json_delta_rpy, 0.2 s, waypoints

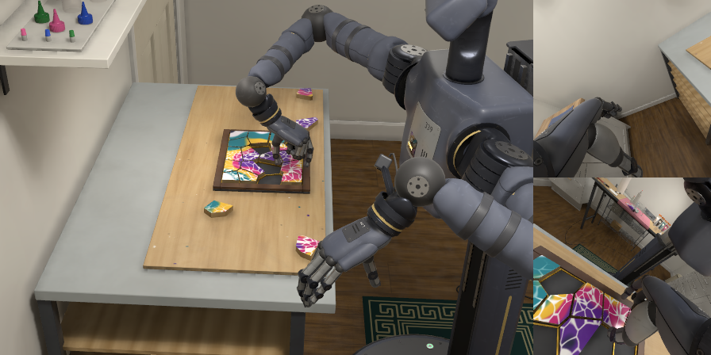R 331 -301 888, 0 0 -100, -95 31 0, 38, tips 15 10 125, 15 81 125, 6 45 64, -10 42 57, -22 41 51. L 421 384 1079, 0 0 -100, -100 0 0, 96, tips 15 12 123, 21 -106 124, 4 -106 125, -13 -107 122, -28 -104 102. Base. Camera 726 1244 1867, -17 -82 -54, -98 20 1

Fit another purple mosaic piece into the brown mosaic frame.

{"right": {"position": {"x": 2.5, "y": 23.5, "z": 8.5}, "rotation": {"roll": 0.0, "pitch": 0.1, "yaw": -1.0}, "grip": 0.38, "thumb": {"thumb_x": 0.0, "thumb_y": 1.0, "thumb_z": 0.0}, "index": {"index_x": 0.0, "index_y": -0.2, "index_z": 0.0}, "middle": {"middle_x": 0.0, "middle_y": -1.6, "middle_z": 7.2}, "ring": {"ring_x": 0.0, "ring_y": -1.0, "ring_z": 4.6}, "little": {"little_x": 0.6, "little_y": -1.4, "little_z": 3.0}}, "left": {"rotation": {"roll": -0.1, "pitch": 0.0, "yaw": 0.0}}, "base": {"forward": 0.2, "left": 0.2, "turn_left": 0.0}}
